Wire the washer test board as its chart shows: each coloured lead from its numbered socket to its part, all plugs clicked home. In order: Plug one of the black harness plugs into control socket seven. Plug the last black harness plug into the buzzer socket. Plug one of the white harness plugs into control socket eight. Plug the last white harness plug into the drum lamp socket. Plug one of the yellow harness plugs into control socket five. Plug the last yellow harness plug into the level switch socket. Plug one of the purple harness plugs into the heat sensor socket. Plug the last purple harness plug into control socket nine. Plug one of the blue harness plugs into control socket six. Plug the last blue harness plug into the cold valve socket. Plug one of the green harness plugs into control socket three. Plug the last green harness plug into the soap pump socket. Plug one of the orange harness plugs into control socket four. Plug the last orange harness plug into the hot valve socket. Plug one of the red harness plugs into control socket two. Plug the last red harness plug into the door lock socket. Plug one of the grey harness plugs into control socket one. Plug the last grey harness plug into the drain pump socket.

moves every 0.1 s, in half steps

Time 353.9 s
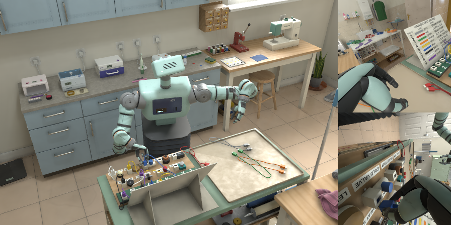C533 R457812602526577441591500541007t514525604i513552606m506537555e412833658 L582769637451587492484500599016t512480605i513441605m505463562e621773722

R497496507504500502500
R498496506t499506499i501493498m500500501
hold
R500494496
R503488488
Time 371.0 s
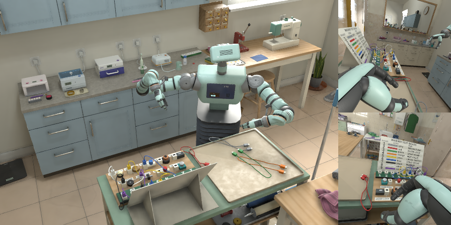C533 R487768675549587494488500401016t513519605i513559606m506537562e445780751 L597776635453557567582501557016t512480605i513441605m505463562e670784676

hold
hold
hold
hold
hold
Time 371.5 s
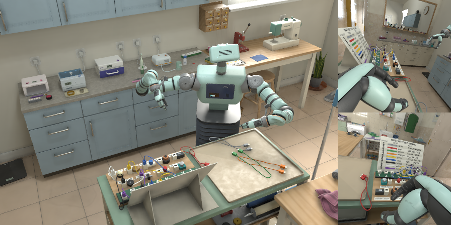C533 R486768675550587494488500401016t513519605i513559606m506537562e445780751 L597776635453557567582501557016t512480605i513441605m505463562e670784676

hold
L501520490
L504546478500498500500
L508568465
L509584455502496500500
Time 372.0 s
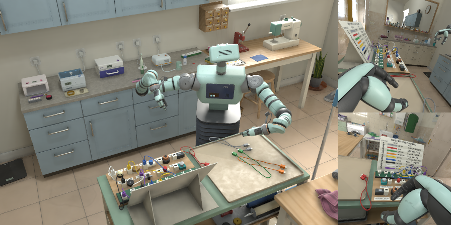C533 R486768675550587494488500401016t513519605i513559606m506537562e445780751 L598788629452556567582500558016t512480605i513441605m505463562e667788675

L510594451
L509600455500496500500
L501600472
L493594491
L489574507
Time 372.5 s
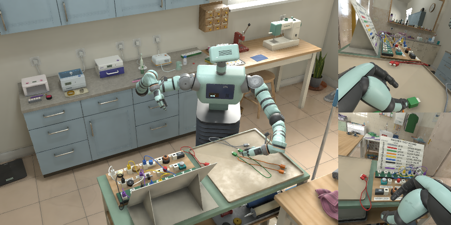C533 R486769675550587494488500401016t513519605i513559606m506537562e445780751 L597815621451555567581500559016t512480605i513441605m505463562e657796674

L488550517
L494526513
L499506506500498500500
hold
hold
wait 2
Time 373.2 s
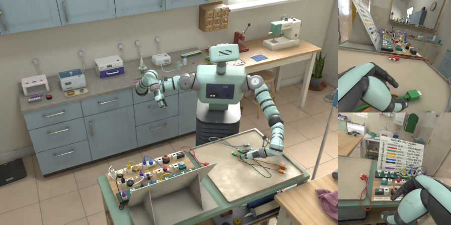C533 R486768675550587494488500401016t513519605i513559606m506537562e445780751 L596820622450556566580500560016t512480605i513441605m505463562e657801676

hold
L504494502
hold
hold
hold
L491506509
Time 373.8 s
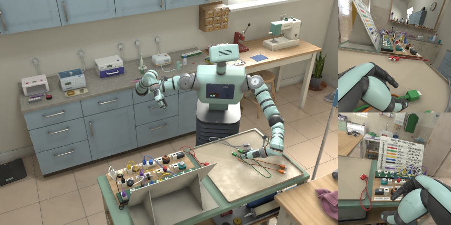C533 R486768675550587494488500401016t513519605i513559606m506537562e445780751 L596820622450556566580500560016t512480605i513441605m505463562e658800676

L482512516
L482514518502498502500
L482514518
L484514520
L486514521
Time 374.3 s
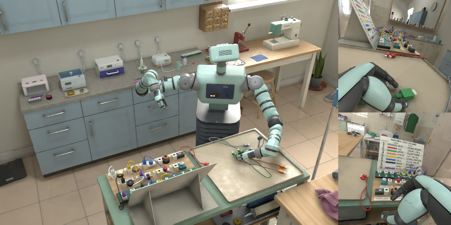C533 R486768675550587494488500401016t513519605i513559606m506537562e445780751 L591825627449555566579500561016t512480605i513441605m505463562e658805679

L490510517
L494506513
hold
hold
Lt499497500i500502500
Lt499495500i500505500
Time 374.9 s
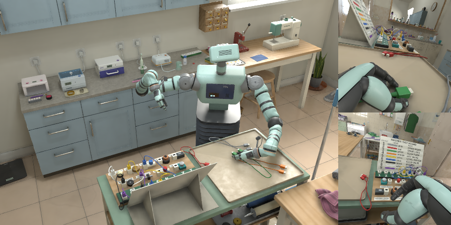C533 R486768675550587494488500401016t513519605i513559606m506537562e445780751 L589826629449555566579500561016t514480605i513441605m505463562e658808681

Lt499494500
Lt499495500i500505500
Lt499495500i500505500
Lt499494500i500505500
Lt499497499i500502499
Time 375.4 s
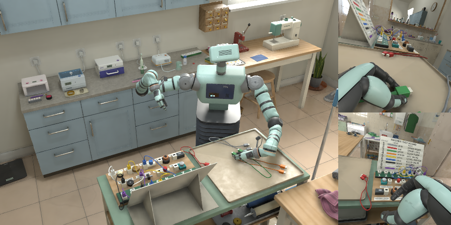C533 R486768675550587494488500401016t513519605i513559606m506537562e445780751 L589826629449555566579500561007t514474605i513446606m505463562e658808681

Lt499493498i500507498m500500499
Lt500488496i502511496m500500497
Lt500486496i502514496
Lm500500497
L502494502t500487496m500500497
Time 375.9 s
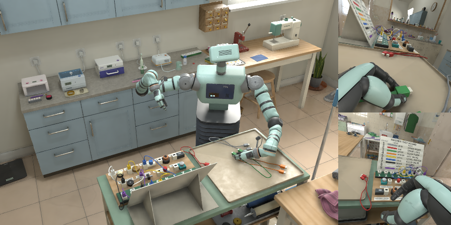C533 R486768675550587494488500401016t513519605i513559606m506537562e445780751 L589826629449555566579500561005t514473605i513447605m505463560e658808681

L502488504
L502478502t500489496i501511496m500500497
L502468502t500492498i501508498
L502466502t500494498i501506498m500500498
L502468502t500493498
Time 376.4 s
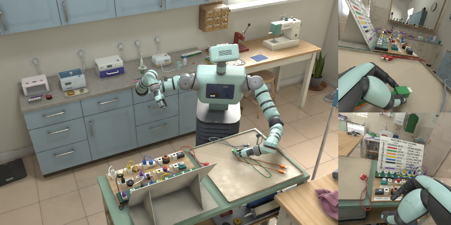C533 R486768675550587494488500401016t513519605i513559606m506537562e445780751 L589821629449555566579500561006t513473605i513447606m505463556e660806680

L502480502
hold
L502496502
hold
L502492502t501492498i501508498
L502472502t501490497i501510497m500500499
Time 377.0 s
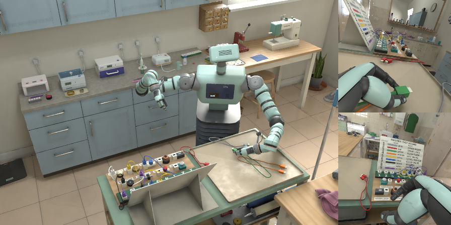C533 R486768675550587494488500401016t513519605i513559606m506537562e445780751 L589818629449555566579500561006t513473605i513447605m506463555e660805679

L502448502
L504422504498500500500t501489497m500499498
L506402505496500498500i502511497
L507388505494500497500
L509384505492500497500t501487496i502513496
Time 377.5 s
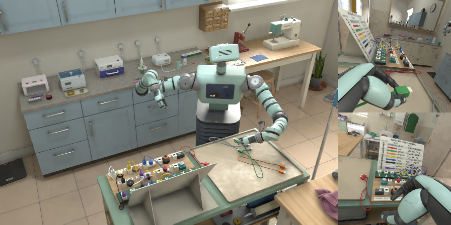C533 R486768675550587494488500401016t513519605i513559606m506537562e445780751 L590796629450557565579501561006t513473605i513447605m506462553e664794676

L511384505493500495500t501485495i502515495
L513382508491500493500t502483494i503517494
L517382508487500492500t502481493i503519493
L521384508485500492500t502479492i503521492
L529386513479500490500t502482493i503518493
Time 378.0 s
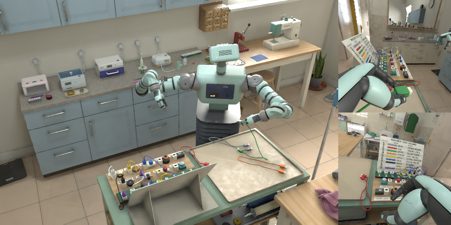C533 R486768675550587494488500401016t513519605i513559606m506537562e445780751 L594765630454567558579502561005t513472605i513448605m506462553e666774672

L538392516472500485500t501488496i502512496
L550418520464502482500t501490497i502510497
L558448523460502479500t501488496i502512496
L564472525456502479500t501486495i502514495
L564488525456502479500t502484494i503516494
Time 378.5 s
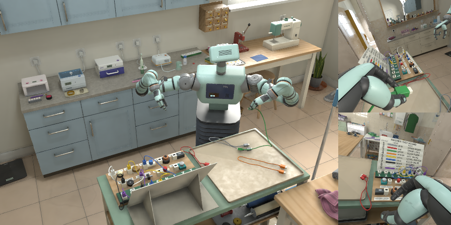C533 R486769675550587494488500401016t513519605i513559606m506537562e445780751 L608747634468590530580509559005t513473605i513447605m506462553e675759677

L560496523460502481500t502482493i503518493
L552496520462504484500t502480493i503519493
L540496517469504486500t502479492i504520492
L529498513479502490500i504520492
L515498508491502493500t501483494i500518493
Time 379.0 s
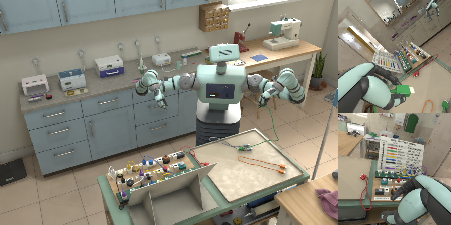C533 R486768675550587494488500401016t513519605i513559606m506537562e445780751 L621747638482598500583516553004t512471604i521448606m506462553e685760684

Lt504489497i494512496
L500496502500500500500t507492498i496510497
Lt506490497
L502498502t503490497i501510497
Lt500490497
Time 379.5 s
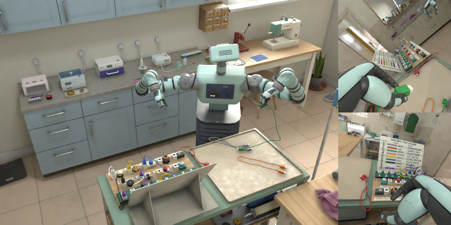C533 R486768675550587494488500401016t513519605i513559606m506537562e445780751 L621747638483599499584515553006t516473605i513447606m506462553e685760684

hold
hold
hold
B502497500
B506489501
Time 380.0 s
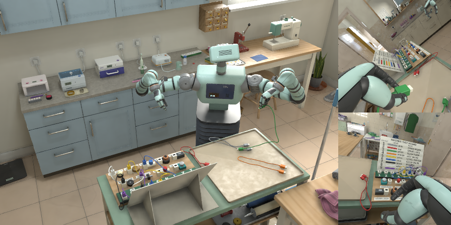C533 R486768675549587494488500401016t513519605i513559606m506537562e444780751 L622747638483599499584515553006t516473605i513447606m506462553e685760684

B512478501
Lt498490497 B518468501
B523459502
B527452502
B530447503
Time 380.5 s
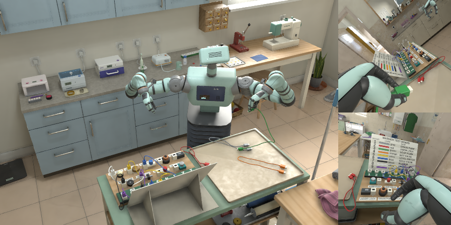C533 R466769666550587495488501401016t513519605i513559606m506537562e424780742 L602747630483599499583515553006t514473605i513447606m506462553e665760676

B531445503
B531446502
B529449502
B526454502
B522461502
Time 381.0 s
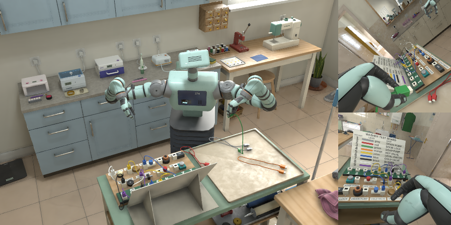C533 R439769653550587495489501401016t513519605i513559606m506537562e394780728 L575747618483599499583515554006t514472605i513447606m506462553e636760665

B517470502
B511481501
B505492500
hold
hold
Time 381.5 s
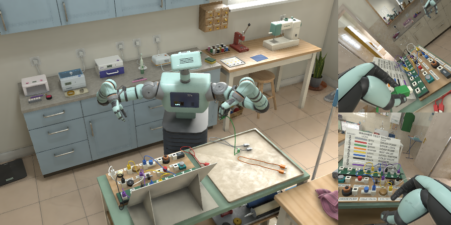C533 R428768648550587495489500401016t513519605i513559606m506537562e385779724 L564747613483599498583515554006t514472605i513447606m506462553e627760662

hold
hold
hold
hold
hold
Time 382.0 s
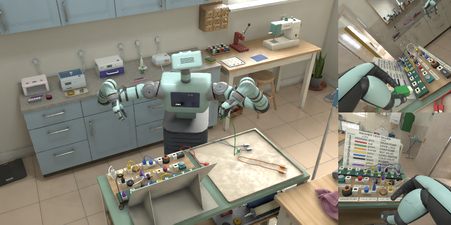C533 R427769647550587495489501401016t513519605i513559606m506537562e385780723 L563747613483599499583515554006t514472605i513447606m506462553e627760661

hold
hold
hold
hold
hold
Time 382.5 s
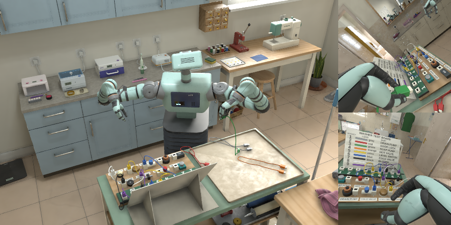C533 R428768648550587495489500401016t513519605i513559606m506537562e385780723 L564747614483599498583515554006t514472605i513447606m506462553e627760661

hold
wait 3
L483510492496500497500
L464526479492500497500
L446542469488502496500
L433552461487502494500
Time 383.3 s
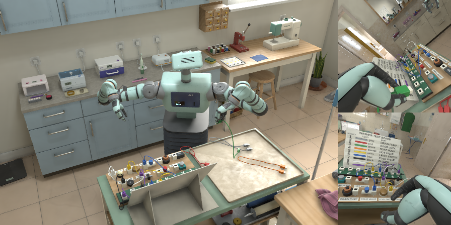C533 R428768648550587495489500401016t513519605i513559606m506537562e385780723 L557753609485599494583516553006t514472605i513447606m506462553e622764657

L425556456485502494500t501488497i502513496
L421560455485502494500t501486496i502515495
L421562455484502496500t501484495i502517494
L421562453484500496500t501482494i503519493e429554470
L419562453484500496500t502480493i504520492
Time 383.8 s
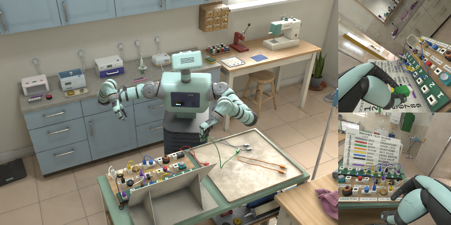C533 R428768648550587495489500401016t513519605i513559606m506537562e385780723 L535770595491598481585518549005t514472605i513447606m506462553e606776648

L420564451484502496500t502479492i504521491
L422562451484502496500
L421562453484502496500t502480492
L421564453485502494500
L425566456485500494500
